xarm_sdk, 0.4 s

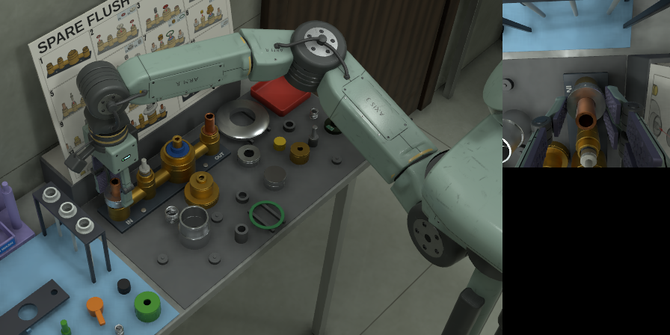R 715 303 78, 0 0 -100, 100 -1 0, 43. Camera -94 815 1246, 45 -47 -76, -70 -72 4
arm.set_servo_cartesian([715.1, 302.6, 77.8, -179.9, 0.2, 89.2])
arm.set_gripper_position(305)

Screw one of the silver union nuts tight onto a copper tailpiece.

arm.set_servo_cartesian([716.4, 304.4, 78.7, -179.8, -0.1, 56.3])
arm.set_gripper_position(238)
